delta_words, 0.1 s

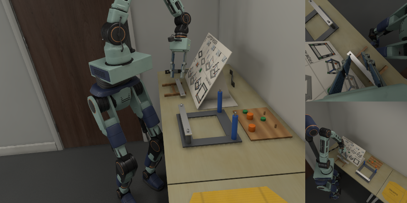R 81 450 1156, -19 90 -39, -90 0 44, 42. Base. Camera 566, -5 46 89, 99 11 0

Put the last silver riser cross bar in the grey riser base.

R right 2 down 4 away 45 ccw 19 B500500500
